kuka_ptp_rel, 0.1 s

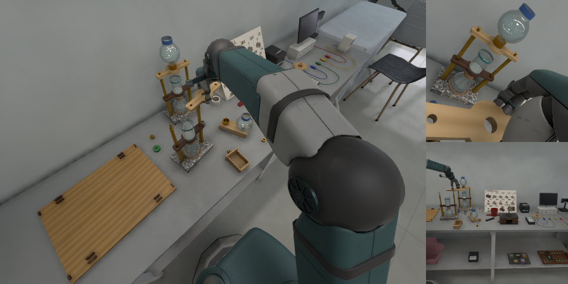R joints -69 30 75 38 0, 283 631 342, 0 0 -100, 36 93 0, 60, tips 15 11 124, 21 86 125, 4 84 125. Torso joints 629. Base. Head 50 57. Camera -16 227 788, 35 42 -84, 77 -64 0

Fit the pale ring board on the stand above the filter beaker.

PTP_REL {A1 0.11, A2 0.10, A3 -0.11, A4 0.03, A5 -0.05}
GRIP(45.1)
SET_base({forward -21.5, left 0.0, turn_left 0.01})
